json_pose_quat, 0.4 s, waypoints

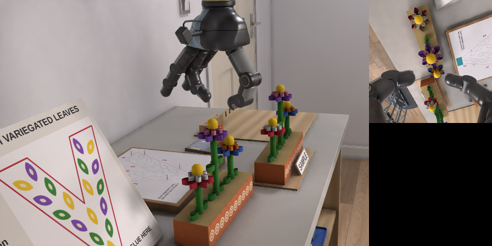R 487 639 235, 5 -2 -100, 94 -34 5, 49, tips 0 -38 160, 30 119 161, 0 34 161, -30 120 161. Camera 167 1375 442, 46 -84 -29, -89 -46 -7
{"arm": {"position": [0.487, 0.639, 0.235], "rotation": [0.022, 0.818, 0.575, 0.016], "gripper": 0.049, "thumb": [0.000, -0.038, 0.160], "index": [0.030, 0.119, 0.161], "middle": [0.000, 0.034, 0.161], "ring": [-0.030, 0.120, 0.161]}}

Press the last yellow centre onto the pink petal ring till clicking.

{"arm": {"position": [0.442, 0.581, 0.290], "rotation": [0.023, 0.818, 0.575, 0.014], "gripper": 0.050, "index": [0.030, 0.124, 0.157], "middle": [0.000, 0.036, 0.161], "ring": [-0.030, 0.125, 0.157]}}
